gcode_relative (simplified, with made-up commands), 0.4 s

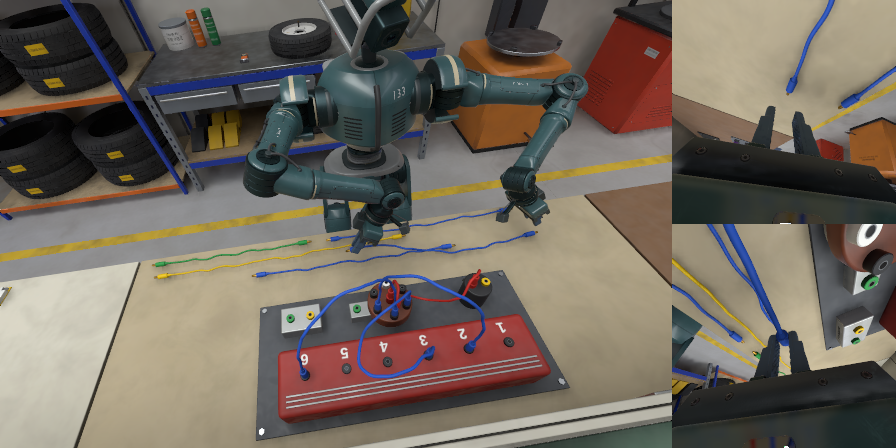R 363 -102 120, 4 -43 -90, 98 -15 11, 14. L 342 442 102, 0 55 -84, -98 -16 -11, 25. Base. Camera 870 -172 832, -65 2 -76, 13 99 -8

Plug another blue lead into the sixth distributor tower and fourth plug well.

T1 G91 G1 X0.0 Y0.0 Z0.0 A0.0 B0.0 C0.0 S0.5
T2 G91 G1 X-5.0 Y24.9 Z-31.3 A9.0 B6.3 C-1.4 S34.0
